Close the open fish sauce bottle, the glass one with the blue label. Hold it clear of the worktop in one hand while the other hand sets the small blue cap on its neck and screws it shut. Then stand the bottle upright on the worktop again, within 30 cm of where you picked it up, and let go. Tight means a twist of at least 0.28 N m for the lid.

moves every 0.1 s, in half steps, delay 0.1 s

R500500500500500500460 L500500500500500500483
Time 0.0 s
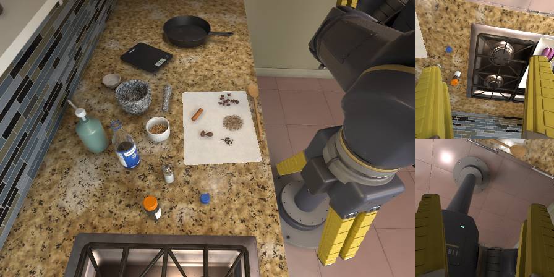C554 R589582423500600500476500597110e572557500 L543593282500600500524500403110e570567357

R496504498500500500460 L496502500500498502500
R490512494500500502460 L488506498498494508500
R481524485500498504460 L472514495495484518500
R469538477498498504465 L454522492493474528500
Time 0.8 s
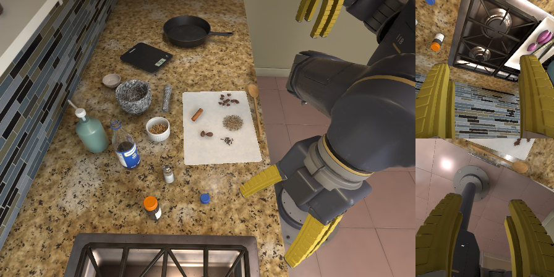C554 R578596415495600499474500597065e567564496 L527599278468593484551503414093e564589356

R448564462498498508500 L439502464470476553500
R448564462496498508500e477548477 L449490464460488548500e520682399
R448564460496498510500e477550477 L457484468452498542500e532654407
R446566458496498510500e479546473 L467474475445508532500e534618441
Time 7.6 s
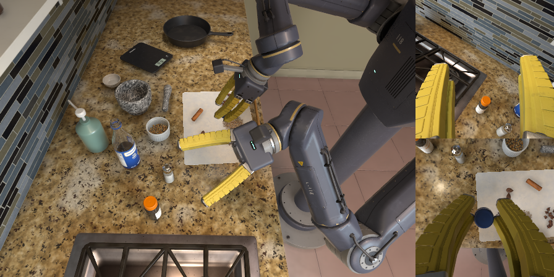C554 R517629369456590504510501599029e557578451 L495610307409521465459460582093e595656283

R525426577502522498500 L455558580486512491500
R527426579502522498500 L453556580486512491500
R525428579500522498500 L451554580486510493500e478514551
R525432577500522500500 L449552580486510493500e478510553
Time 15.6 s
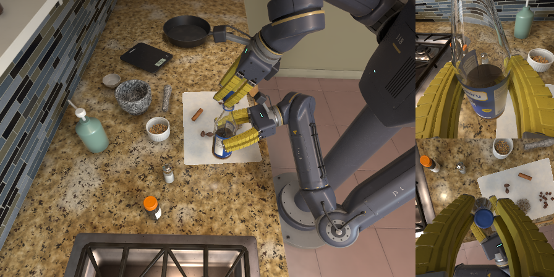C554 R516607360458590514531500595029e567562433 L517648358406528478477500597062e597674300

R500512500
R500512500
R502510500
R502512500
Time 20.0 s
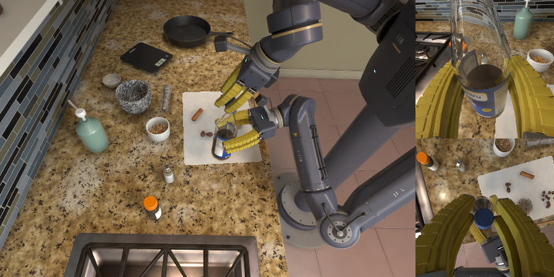C554 R517611359458590514531500595030e566564434 L517649358406527479477498597062e598675300

hold
hold
R500498500498500498500
R502500500496500492500
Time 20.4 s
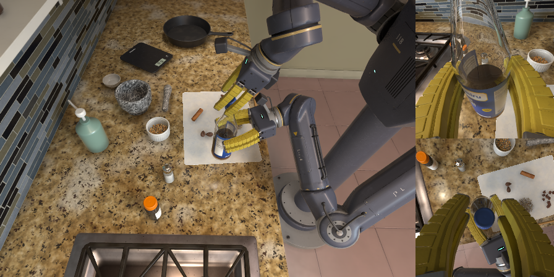C554 R517612359458590514531500595045e566564434 L517648358406527478477499597062e598675300

R504500500495500486500
R506502498493500478500
R506502498491500472500
R508504498489500468500
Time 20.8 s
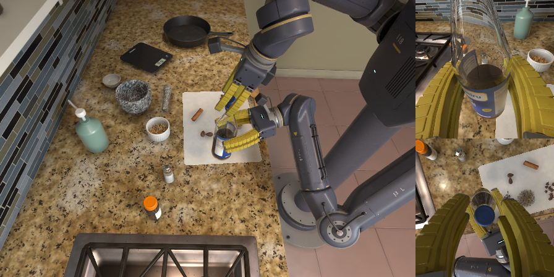C554 R518613359470595510531500595045e565566434 L517648358406527478477499597062e598675300

R510504498489500466500
R508504498489500468500
R506502498491500474500
R504502500495500482500
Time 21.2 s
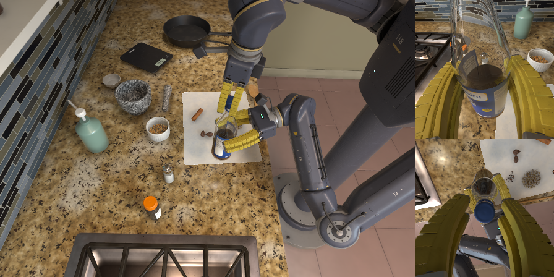C554 R520613359491600503530500595045e564569432 L517648358406527478477499597062e598675300

R502500500496500490500
R502500500
hold
hold
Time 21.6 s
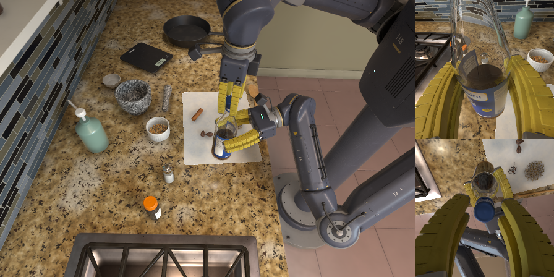C554 R520613359500600500531500595045e564570431 L517648358406527478477499597062e598675300

hold
L502500502
R502502502500500496500 L504500504
R506504504500500492500 L508502506
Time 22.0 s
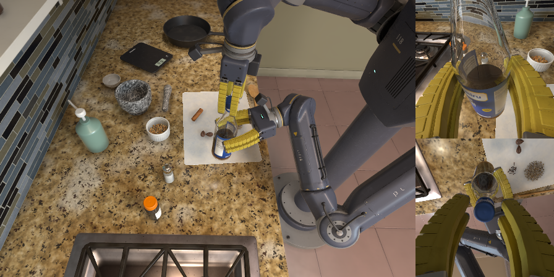C554 R520613359500600500531500595045e564570431 L517649358406527478477499597062e598675300

R508506506498500488500 L510504508
R512508508497500484500 L512506508
R514510511497502480500 L514506509
R514510511499502478500 L514506511
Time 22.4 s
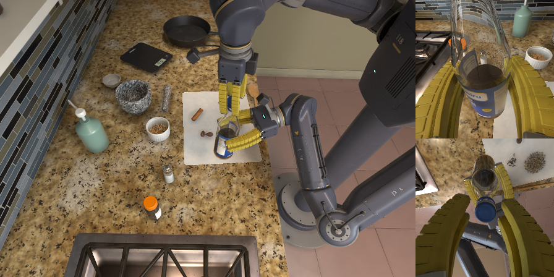C554 R522615360511599498531498595045e564571431 L519650360406527478477499597062e598676301

R516510511499500476500 L514506511
R516510511497500476500 L512506508
R514510511497502478500 L512506508
R512508510499502482500 L512506508
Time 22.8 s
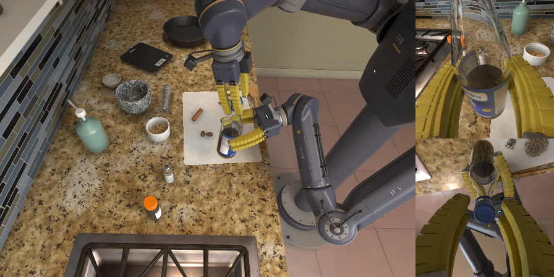C554 R525617362528596496531495595045e563574430 L522652362406527478477499597062e599678303

R510506508499500486500 L512506508
R508504504498500490500 L508504506
R504502502500500494500 L506502506
hold
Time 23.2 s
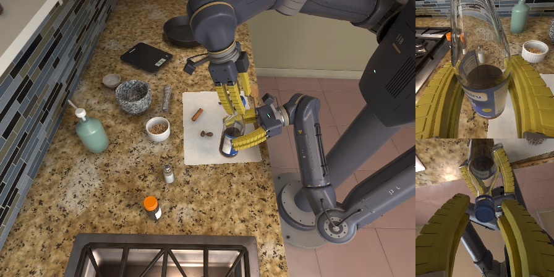C554 R527618364536593495531493595045e562576430 L524653363406527478477499597062e600680304

hold
hold
R500502502500500500495
R500502504500500500469
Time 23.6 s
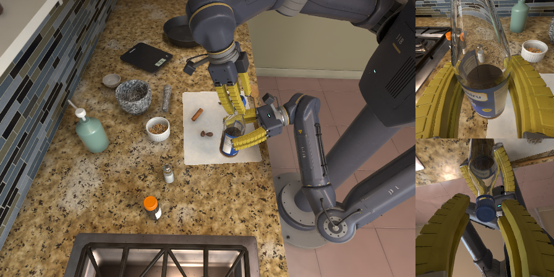C554 R527618364537593496531492595045e563576430 L524654364406527478477499597062e600680304

hold
hold
hold
hold
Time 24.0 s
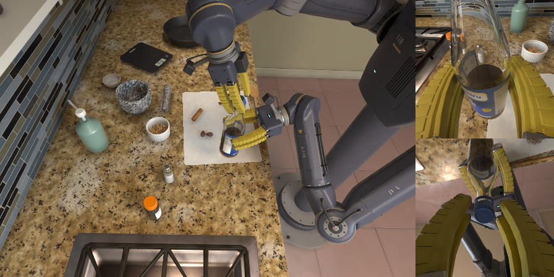C554 R527619364537593496531492595035e562576430 L524653364406527478477499597062e600680304

hold
hold
hold
hold
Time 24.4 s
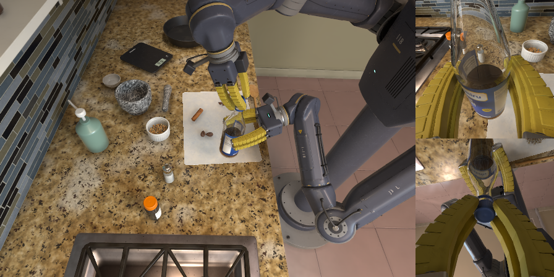C554 R527618364537593496530492595018e562576430 L524654364406527478477499597062e600680304

hold
hold
R500500500500500504500
R502498500502500510500
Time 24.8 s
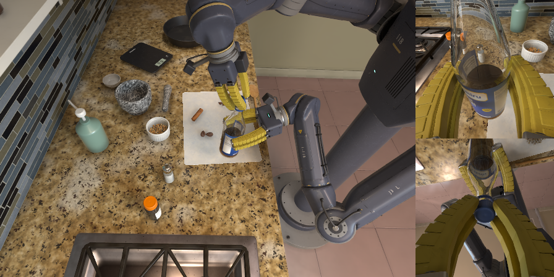C554 R527618364537593496530493595018e562576430 L524654364406527478477499597062e600680304

R502496500501500516500
R502494500501498522500e493496534
R502494500503498526500
R502492500503500528500
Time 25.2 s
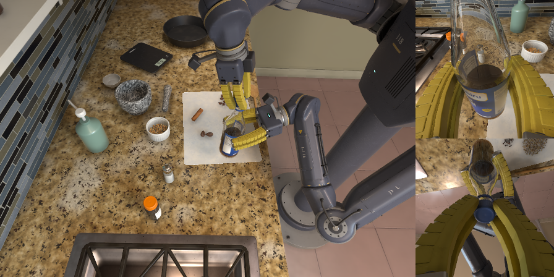C554 R527618364524597497530495595018e561575435 L524653364406527478477499597062e600680304

R504492498503500528500
R504492500503500526500
R502494500501498518500
R500496500502498512500
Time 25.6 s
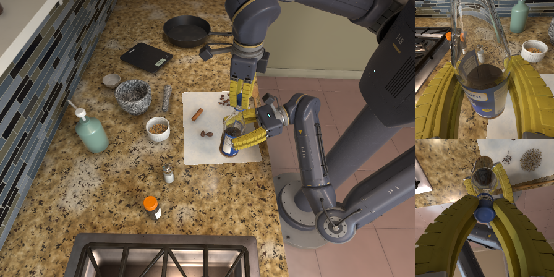C554 R528616364504600500531499595018e561573441 L524653364406527478477499597062e600680304

hold
hold
hold
hold
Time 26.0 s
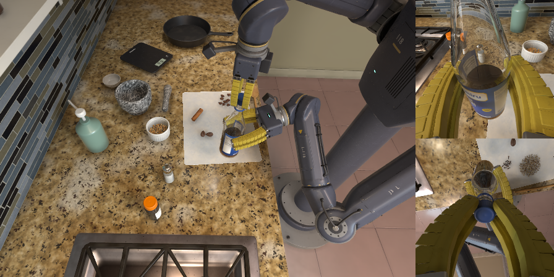C554 R528616364500600500530500595018e561572442 L524653364406527478477499597062e600680304

R502504500
R502508500
R500510502
R500510500
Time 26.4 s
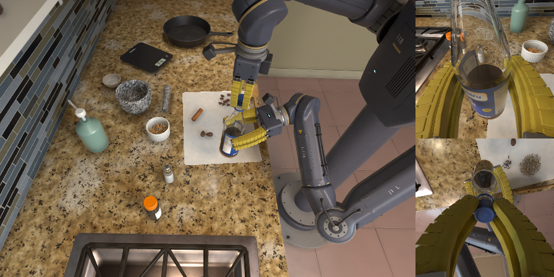C554 R528617364500600500530500595018e560572443 L524653364406527478477499597062e600680304

R500510500
R500510500500500502500
R500510500
R500508500
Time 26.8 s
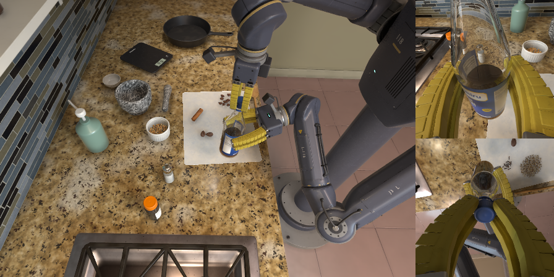C554 R528619364500600500530500595018e560574443 L524653364406527478477499597062e600680304

hold
hold
hold
R502502500500522500492
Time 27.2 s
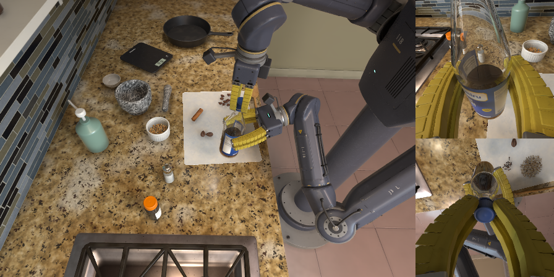C554 R528620364500600500530500595018e560574443 L524654364406527478477499597062e600680304

R502502500500548500500
R500502500500576498500e494520498
R500502500500596498500
R500502500500606500500
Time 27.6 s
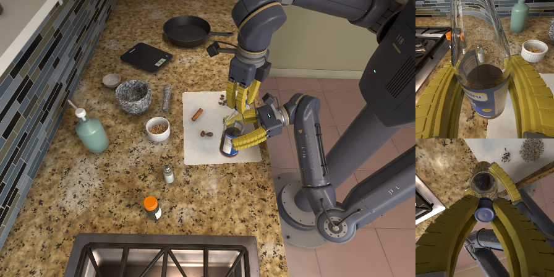C554 R528620364500600500566500575018e559576443 L524654364406527478477499597062e600680304

R502502500500608500500
R500502500500608500504e494526496
R500504500500606500500
R500502500500606500500
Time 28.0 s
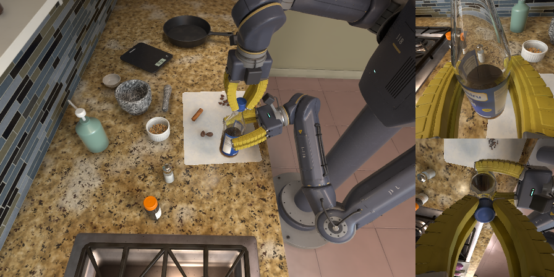C554 R528620364500600500600500505018e558580443 L524654364406527478477499597062e600680304

R500502500500606500500
R500502500500606498500e496526494
R500504500500606498500e496530492
R500504502500606500500e496528492
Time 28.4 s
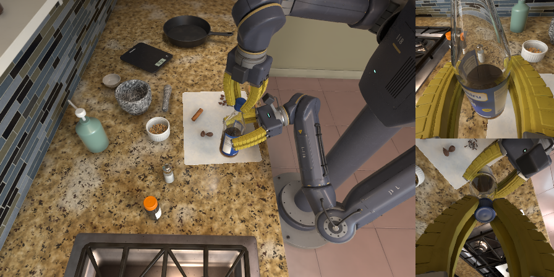C554 R528620364500600500574500433018e557585442 L524654364406527478477499597062e600680304

R500502500500606500500e498524492
R500502500500604500500e498514494
R500502500502602498500e500504498
R502502502500602498500e500500498
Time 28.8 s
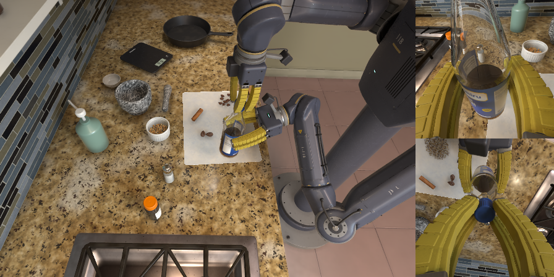C554 R528620364500600500506500400018e557590441 L524654364406527478477499597062e600680304

R502502500500602500500e500500500
R500502500500602500500e500502498
R500502500500600498500e500502498
R500502500500600498500e500500498
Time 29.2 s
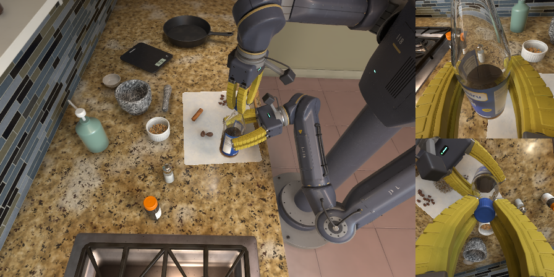C554 R528620364500600499443499418018e557590441 L524654364406527478477499597062e600680304

R502502502502602500500e500498500
R502502500502602500500e500500500
R500502500500600498500e500500500
R500502500498590498500
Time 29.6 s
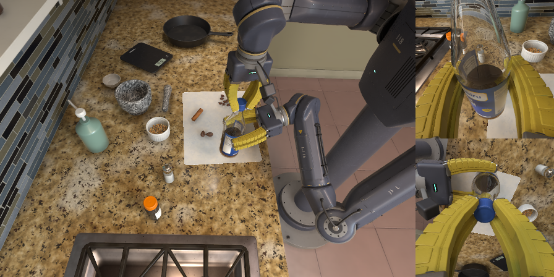C554 R528621364499600500402499478018e557590440 L524654364406527478477499597062e600680304

R502502500500570500500e500496502
R502502500500550500500e502486504
R500502500500534500500e502484504
R500502500500522498500e502490504
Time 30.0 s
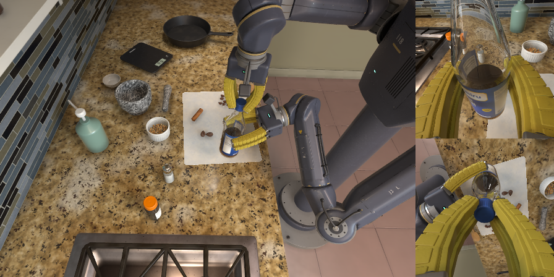C554 R528621364500600500406500533018e557589441 L524654364406527479478498598062e600680304

R500502500500516500500e500492502
R500502502500512500500
hold
hold
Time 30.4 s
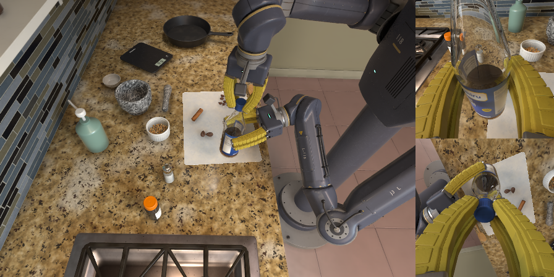C554 R528621364500600500409500540018e557586441 L524654364406527480479499598062e601680303

R500502500
hold
R500502500500506500500
R500502500500510500500
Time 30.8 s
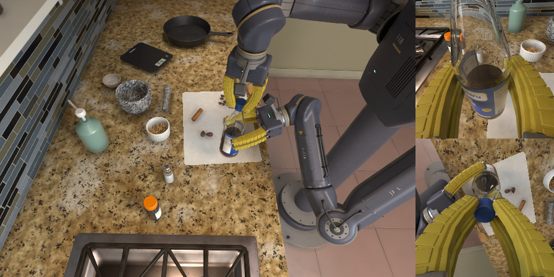C554 R528621364500600500409500541018e557586441 L524654364406527480479499598062e601680303

R500502500500514500500
R500502500500514500500 L500498498
R500502502500512498500
hold
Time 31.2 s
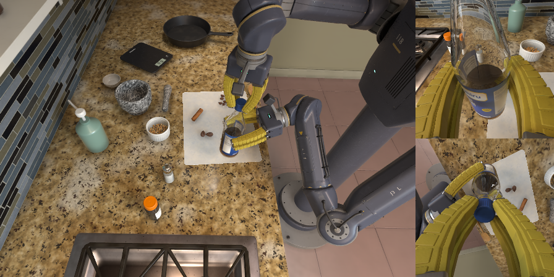C554 R528621364500600500411500546018e557587441 L524654364406527481480499598062e601680303

hold
R500502500
hold
R500502500500506500532
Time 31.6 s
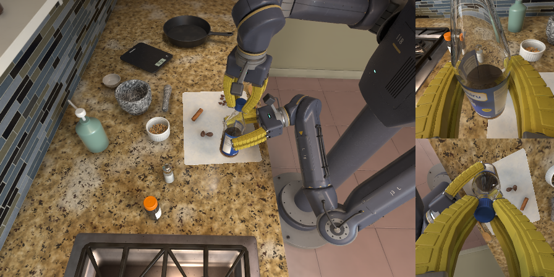C554 R528621364500600500412500547018e557587441 L524654364406527481480499598062e601680303

hold
hold
hold
hold
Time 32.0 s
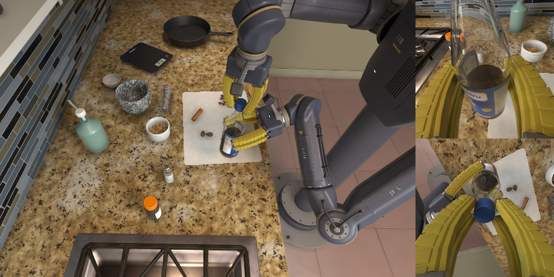C554 R528621364500600500412500548034e557587441 L524653363406527479478499597062e601680303

hold
hold
hold
R500494500
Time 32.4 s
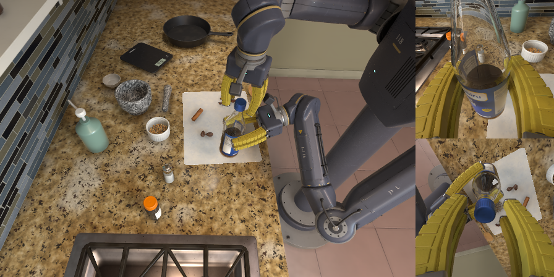C554 R528621364500600500413500549050e557587441 L524653364406527478477499597062e600680304

R500484500
R504466502
R508446506
R527440519
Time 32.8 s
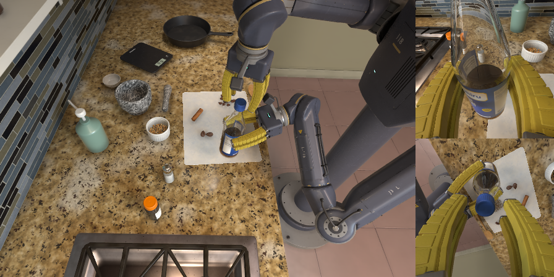C554 R528616364500600500413500549050e558584441 L524654364406527478477499597062e600680304

R556450540
R578464559 L496498498
R587476566 L490498492
R584484559 L477500479e501488478
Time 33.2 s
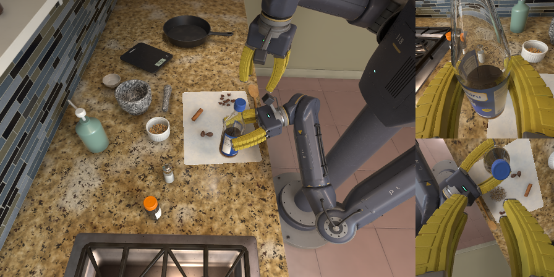C554 R541606374499600500413499549050e557578450 L524654363406527478477499597062e600680304

R572490551 L463500464e503484468
R554492540 L450502452e506482462
R537494528 L440504444e508482460
R519498513 L436504439e508482462
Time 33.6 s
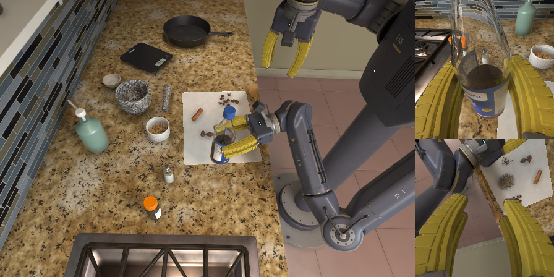C554 R555603384499600500413499549050e557579462 L515654355406527478477499597062e601677298

R508500504 L436502439e507484466
L438508441e509488472
L440520444e511494478
L454540454e517506485
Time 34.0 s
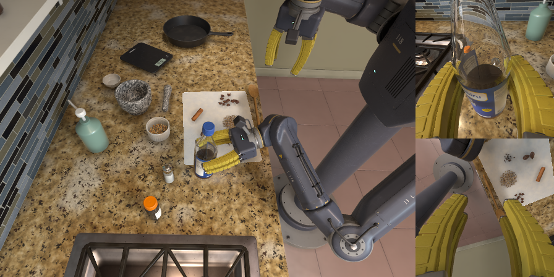C554 R556603385500600500413500549050e557579464 L501656343406527478477499597062e603674292

L473560473e526522495
L492566490e528528503
L500558498e522526505
L502540502e516516505
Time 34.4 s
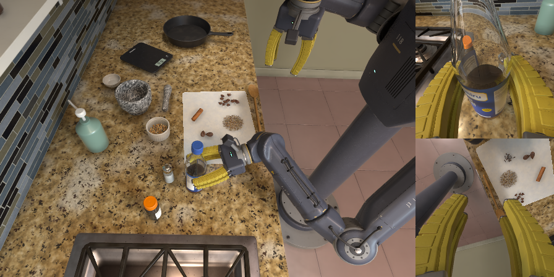C554 R556603385500600500413500549050e557579464 L495667338406527478477499597062e607678291

L502524502
L500512500
hold
hold
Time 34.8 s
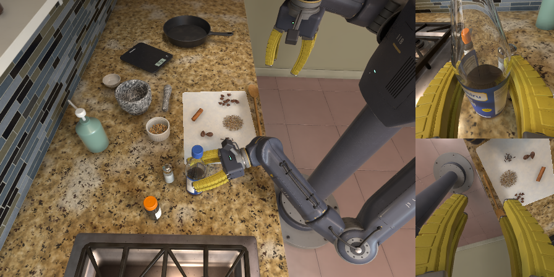C554 R556603385500600500413500549050e557579464 L496673338406527478477499597062e609680291

hold
L500498500
hold
hold
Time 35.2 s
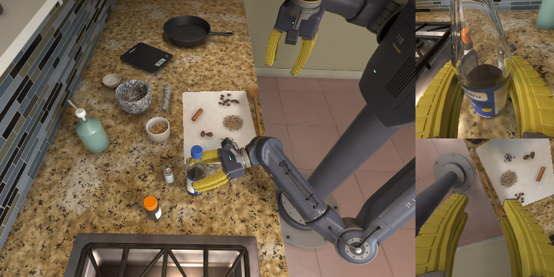C554 R556603385500600500413500549050e557579464 L495673338406527478477499597062e609680291

hold
L500500500500500500530
hold
hold
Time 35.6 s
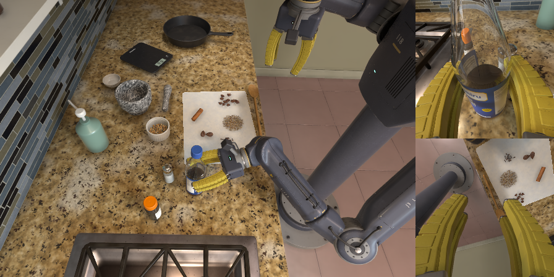C554 R556603385500600500413500549050e557579464 L495673338406527478477499597062e609680291

hold
hold
hold
hold
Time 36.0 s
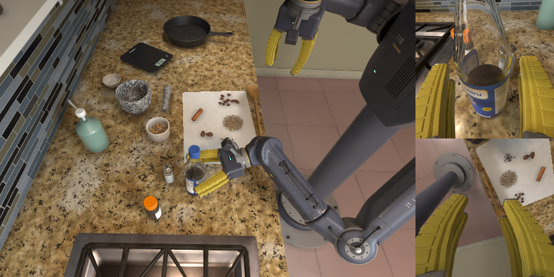C554 R556603385500600500413500549050e557579464 L495672338406527478477499597093e609680291

L508502502
L518504505
L534500507
L550492510
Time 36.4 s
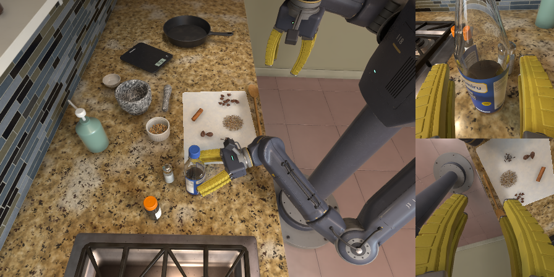C554 R556603385500600500413500549050e557579464 L498673338406527478477499597093e610680291

L563480515
L569468517e513500486
L569454517e505494486
L565442515e494488492
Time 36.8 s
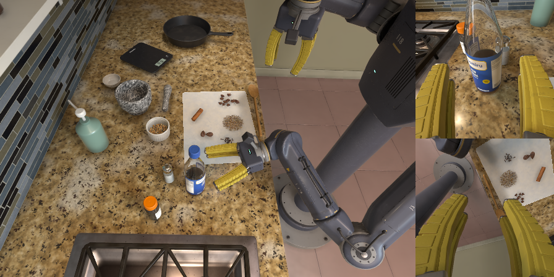C554 R556603385500600500413500549050e557579464 L512668341406527479477499597093e614682289

L555440514e486486495
L544448512
L530462507
L520474505
